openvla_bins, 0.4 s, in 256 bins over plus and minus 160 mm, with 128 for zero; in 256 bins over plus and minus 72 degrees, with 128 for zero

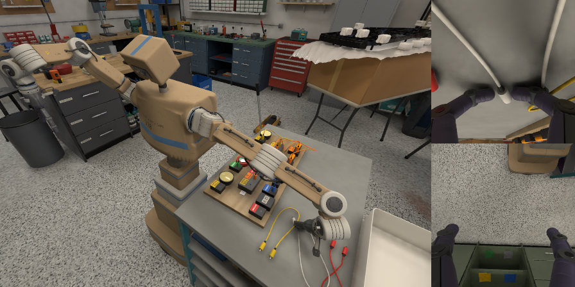R -716 -81 828, -2 81 59, 80 37 -48, 126, tips 0 -74 146, 0 74 147. L 367 335 755, 16 42 89, -94 -20 26, 21, tips 0 19 129, 0 -18 130. Base. Camera 1551, 0 -80 -60

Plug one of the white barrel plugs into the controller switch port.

128 128 128 128 128 128 255 128 128 128 128 128 128 128 128 128 128 128 128 20 128 123 128 128 134 128 128 128 128
